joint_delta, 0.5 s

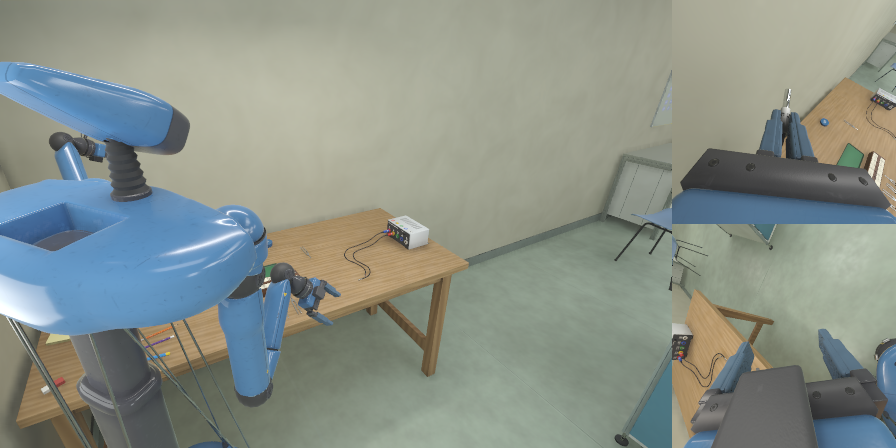R joints -10 -7 142 -40 -106 81, 417 -295 978, 43 -55 -72, -89 -11 -44, 94. L joints 64 71 73 56 -97 147, 536 722 1362, 90 -3 -43, -3 -100 0, 12. Torso joints 641. Base. Camera -456 -686 1763, 82 36 -44, 40 -92 0

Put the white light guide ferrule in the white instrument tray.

R500500501500500500500 L492442462484514398488 B500500500
